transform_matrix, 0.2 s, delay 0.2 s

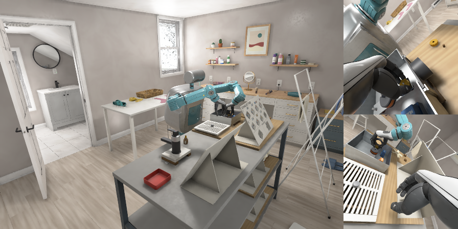R 551 -210 192, 0 0 -100, 40 92 0, 27, tips 15 26 125, 21 68 126, 5 68 126. L 439 160 66, 0 -1 -100, 100 6 0, 16, tips 18 -31 124, 21 -62 125, 4 -61 125. Base. Camera 1250 -1461 665, -66 68 -32, 73 69 -4
right matrix: -0.915 0.402 -0.003 0.551 0.402 0.916 0.000 -0.210 0.003 -0.001 -1.000 0.192; gripper: 0.027; thumb: 0.015 0.026 0.125; index: 0.021 0.068 0.126; middle: 0.005 0.068 0.126
left matrix: -0.055 0.998 -0.002 0.439 0.998 0.055 -0.005 0.160 -0.005 -0.002 -1.000 0.066; gripper: 0.016; thumb: 0.018 -0.031 0.124; index: 0.021 -0.062 0.125; middle: 0.004 -0.061 0.125
base: 0.000 0.000 0.000

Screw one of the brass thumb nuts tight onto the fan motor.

right matrix: -0.915 0.402 -0.002 0.550 0.402 0.915 0.001 -0.210 0.003 0.000 -1.000 0.193; index: 0.021 0.067 0.126; middle: 0.005 0.069 0.126
left matrix: 0.068 0.998 -0.001 0.438 0.998 -0.068 -0.004 0.160 -0.004 -0.001 -1.000 0.066; gripper: 0.001; thumb: 0.016 -0.059 0.112; index: 0.020 -0.044 0.118; middle: 0.005 -0.051 0.120
